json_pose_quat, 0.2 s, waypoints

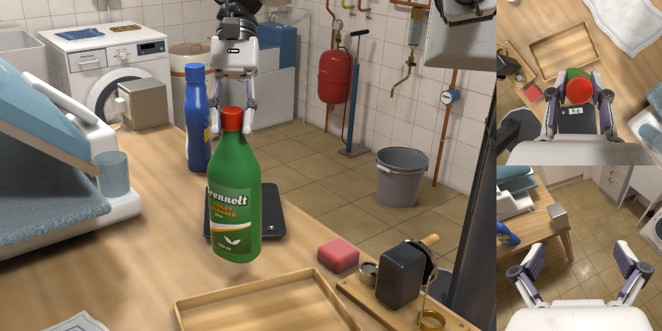R 605 -225 449, 80 38 -45, 44 -90 2, 96. L 410 720 300, -13 54 -83, 97 23 0, 34. Camera 159 1383 589, 29 -85 -45, -95 -32 0
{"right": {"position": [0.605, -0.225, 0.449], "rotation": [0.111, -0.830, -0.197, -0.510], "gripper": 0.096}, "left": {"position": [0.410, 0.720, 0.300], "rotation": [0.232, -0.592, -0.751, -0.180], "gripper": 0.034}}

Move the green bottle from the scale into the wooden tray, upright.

{"right": {"position": [0.606, -0.225, 0.448], "rotation": [0.110, -0.830, -0.196, -0.511]}, "left": {"position": [0.395, 0.773, 0.300], "rotation": [0.242, -0.550, -0.780, -0.173], "gripper": 0.028}}
